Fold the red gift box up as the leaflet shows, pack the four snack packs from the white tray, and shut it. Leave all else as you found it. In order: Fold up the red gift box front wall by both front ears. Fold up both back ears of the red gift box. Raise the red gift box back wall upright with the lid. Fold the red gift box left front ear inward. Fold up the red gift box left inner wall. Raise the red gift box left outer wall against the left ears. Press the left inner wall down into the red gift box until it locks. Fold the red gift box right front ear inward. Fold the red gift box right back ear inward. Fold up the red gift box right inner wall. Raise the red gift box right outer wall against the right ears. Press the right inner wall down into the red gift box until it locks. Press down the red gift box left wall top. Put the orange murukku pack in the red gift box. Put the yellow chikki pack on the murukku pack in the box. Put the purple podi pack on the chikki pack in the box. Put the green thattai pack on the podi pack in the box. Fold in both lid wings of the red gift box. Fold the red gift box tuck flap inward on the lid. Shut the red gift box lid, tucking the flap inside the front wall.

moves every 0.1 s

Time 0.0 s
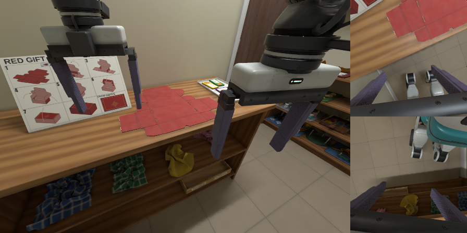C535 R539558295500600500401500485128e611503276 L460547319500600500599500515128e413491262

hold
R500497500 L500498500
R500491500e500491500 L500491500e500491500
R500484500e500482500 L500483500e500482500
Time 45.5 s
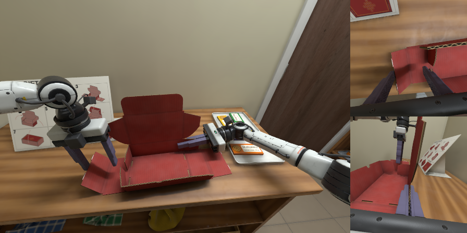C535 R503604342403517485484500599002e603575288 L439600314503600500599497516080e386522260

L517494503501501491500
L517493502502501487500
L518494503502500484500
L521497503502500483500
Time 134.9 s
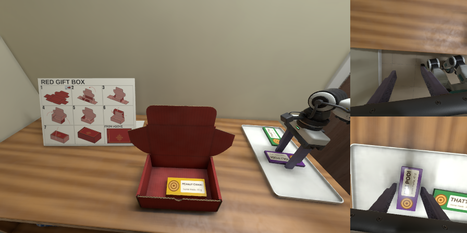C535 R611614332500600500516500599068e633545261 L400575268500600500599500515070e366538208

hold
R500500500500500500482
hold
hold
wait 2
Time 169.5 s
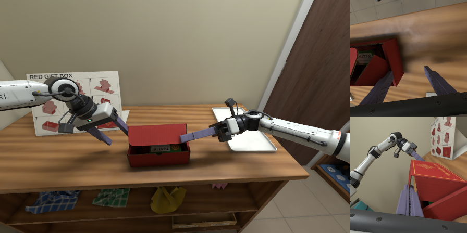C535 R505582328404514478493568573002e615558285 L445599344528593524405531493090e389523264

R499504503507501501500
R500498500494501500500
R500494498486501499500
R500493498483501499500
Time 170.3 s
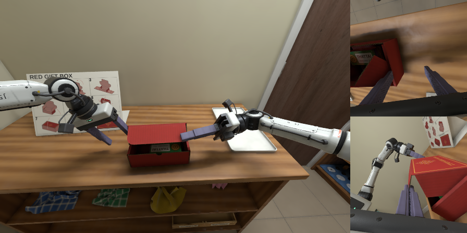C535 R506577326404509474496590543012e615557285 L445599344528593524405531493090e389523264

R500493499485501499500e500494502
R500496500490500500500
R502499502
R516501505
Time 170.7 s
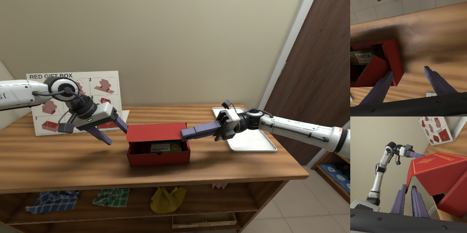C535 R507575325404506473497595532016e615555286 L445599344528593524405531493090e389522264

R530500508
R523500507
hold
R499500501
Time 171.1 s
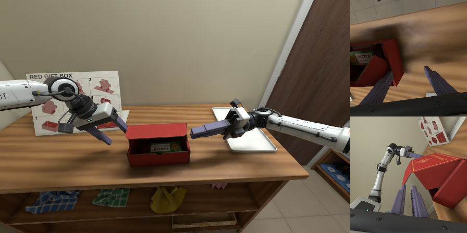C535 R514575328404506473497595532016e618555283 L445599344528593524405531493090e389522264

hold
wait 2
R500501502
hold
R499501502
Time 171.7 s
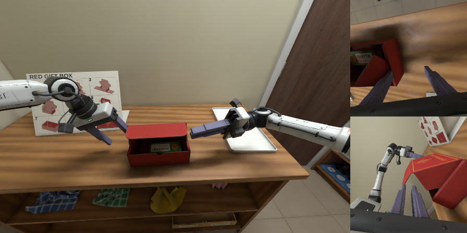C535 R514575328404506473497595532016e617555284 L445599344528593524405531493090e389522264

hold
hold
hold
R500495506514499499540
R499489510528498499540
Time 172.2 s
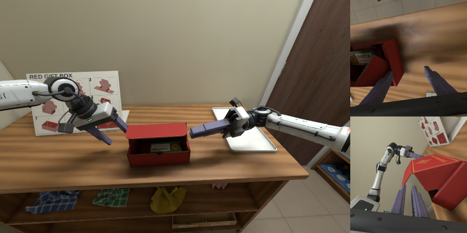C535 R514574329404508473497592540016e617554284 L445599344528593524405531493090e389522264

R498487512532497499540
R498487513532497499540
R498487514532498499523
R496487513531498500500e500489501
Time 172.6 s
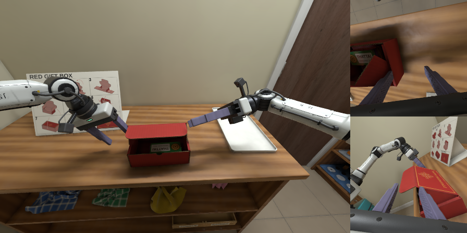C535 R513568334405522477495561579066e616550286 L445599344528593524405531493090e389522264

R489491510526498500500
R480496506520498499500
R470502502514499499500
R462507499508499500500
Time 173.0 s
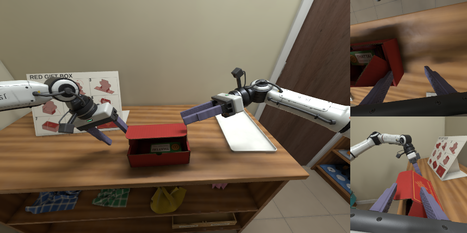C535 R507566336406529482493534594066e613548288 L445599344528593524405531493090e389523264

R455512495503500500500
R456515494501500500500
R473514495504501501500
R492512497509501501500
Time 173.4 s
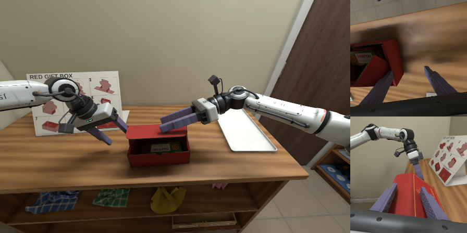C535 R488571333406530484492527596066e607552293 L445599344528593524405531493090e389523264

R502511499511500501500
R502511499511500500500
R502511502512501500500e506502495
R501510505512500501500e504501497
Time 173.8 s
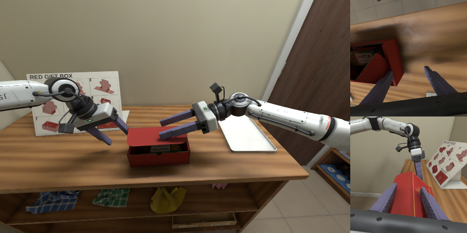C535 R488575333405531490492509599067e609553291 L445599344528593524405531493090e389523264

R500511507509500501500e501503499
R500511509506500500500e498507500
R500510511e496505502
R500510512
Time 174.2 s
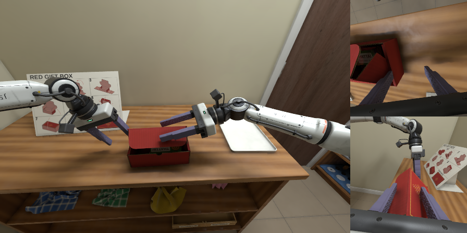C535 R488579335405530492492499600067e608555291 L445599344528593524405531493090e389523265

R500512511
R500513509
R500513509
R500513509499501499497
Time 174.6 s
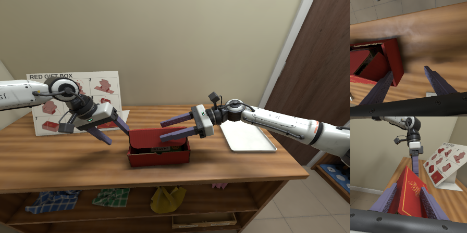C535 R488583339405530492491499600067e606557293 L445599344528593524405531493090e389522265

R500512508499501499500
R500512507500501499500
R500511504503501499500
R501511500505501499500
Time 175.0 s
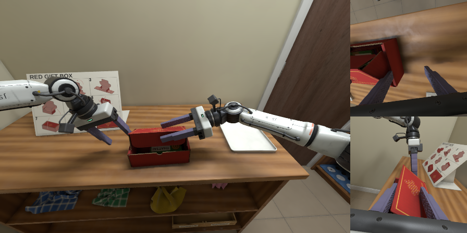C535 R488585340405530493492496600064e605559293 L445599344528593524405531493090e389522265

R501510498507501499500
R501508496507501499500
R501507493507501499500
R501506491506500500511
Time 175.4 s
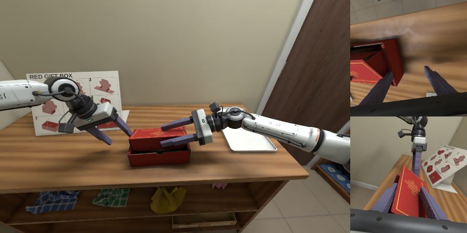C535 R488588337405530498492484598065e609561290 L445599344528593524405531493090e389522264

R501504489499500499500
R501504487490499499518
R500505488486499499500
R500508491485499498500
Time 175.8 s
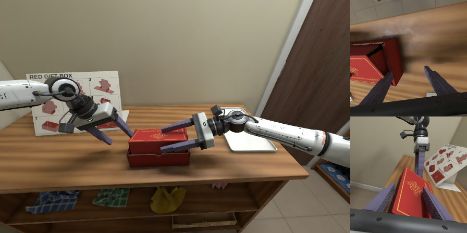C535 R488588333405530496493491599084e610561289 L445599344528593524405531493090e389522265

R500509496486499498500
R500509497488499499500
R499509498491499499500
R499508498493500499500
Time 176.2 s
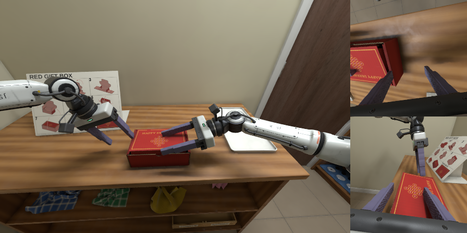C535 R488591332405530491492506599084e609561290 L445599344528593524405531493090e389522264

R499508499495500499500
R500506500
hold
hold
hold
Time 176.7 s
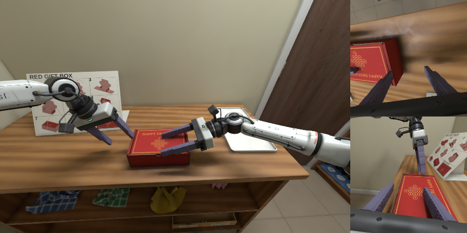C535 R488592332405530490492509599084e608562290 L445599344528593524405531493090e389522264

R500499500
R500492500 L497508499
R501481501 L497502500
R506472501 L496493501
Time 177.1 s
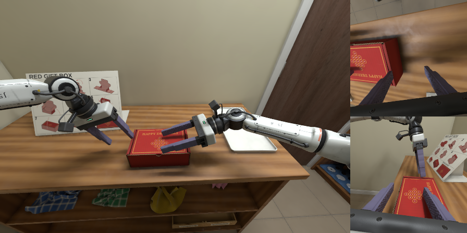C535 R489586332405530490492510599084e609559290 L445599344527593523405530493090e389522264

R517469502e511482495 L493481501
R528469503e516481490 L490472500
R533470503 L484468499
R533471503 L479465499
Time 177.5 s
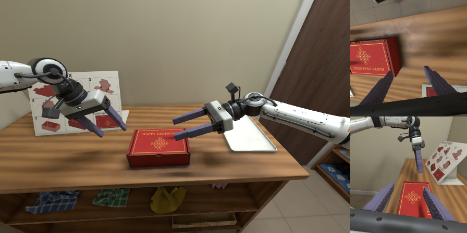C535 R501573333405531490493511599084e615552286 L439586344526594523404528492090e389518261

R533470503 L478463499
R533470504 L479466498
R533471504 L487480499
R531473503 L496494500
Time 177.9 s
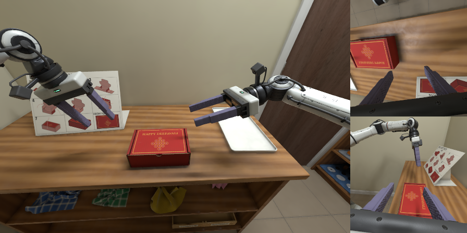C535 R516560335405531490493510599084e621547280 L432575343526594523404528492090e387515258

R519483502
R506495501
hold
hold
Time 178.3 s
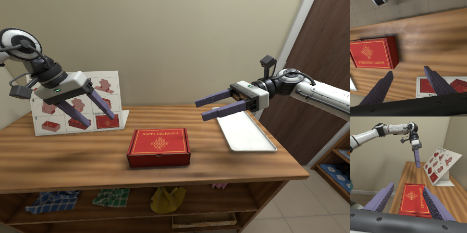C535 R519557335405530489492511599084e622546279 L432575343526594523404528492090e387515258

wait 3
R500501499
hold
hold
R500500500
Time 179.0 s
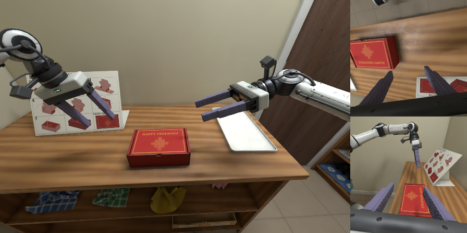C535 R519557335405530489492511599084e622546279 L432575343526594523404528492090e387515258

hold
hold
hold
hold
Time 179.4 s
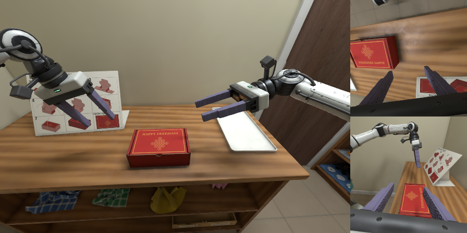C535 R519557335405530489492511599084e622546279 L432575343526594523404528492090e387515258

hold
hold
hold
hold
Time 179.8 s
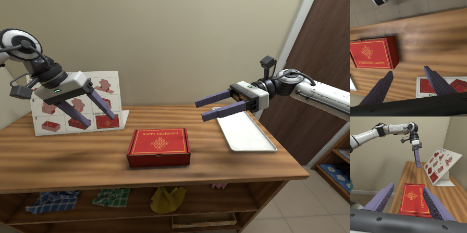C535 R519557335405530489492511599084e622546279 L432575343526594523404528492090e387515258

done
